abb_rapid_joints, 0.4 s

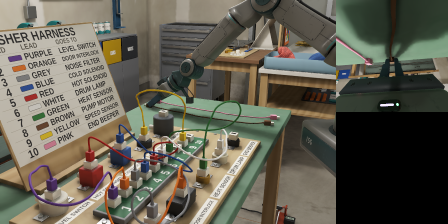R joints 58 56 20 87 0 -7 -22, 610 -497 20, 63 -39 -67, 52 85 0, 13. Torso joints 524. Base. Camera 672 871 417, -9 -95 -30, -100 9 0
MoveAbsJ [58.2,55.7,19.8,87.0,0.2,-6.7,-22.3], vmax, fine, tool0;
g_MoveTo 12.7;
Set_torso [523.8];
Set_base [0.0,0.0,0.0];

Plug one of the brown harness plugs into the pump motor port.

MoveAbsJ [57.8,54.1,19.4,87.3,0.8,-5.6,-21.8], vmax, fine, tool0;
g_MoveTo 0.0;
Set_base [0.1,0.0,0.0];
